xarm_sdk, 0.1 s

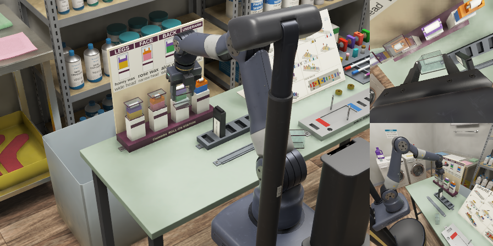R 582 -26 188, 18 -3 -98, -17 -99 -1, 57. Base. Camera -764 875 1245, 67 -45 -59, -57 -82 -2
arm.set_servo_cartesian([582.1, -26.4, 187.6, -179.7, -10.2, -9.9])
arm.set_gripper_position(444)
base.move(0.0, 0.0, 0.0)

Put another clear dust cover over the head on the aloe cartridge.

arm.set_servo_cartesian([608.1, -47.3, 224.1, -179.7, -10.2, -5.9])
arm.set_gripper_position(414)
